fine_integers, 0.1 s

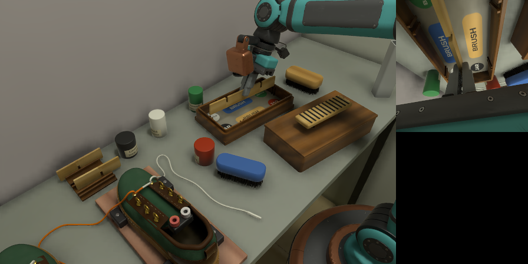R 558 32 85, 9 40 -91, -97 22 0, 4. Camera 128 693 629, 51 -54 -67, -75 -66 -4
55810,3209,8454,-17382,21850,3744,379

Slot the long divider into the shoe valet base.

55775,2668,8491,-17477,21967,3559,13
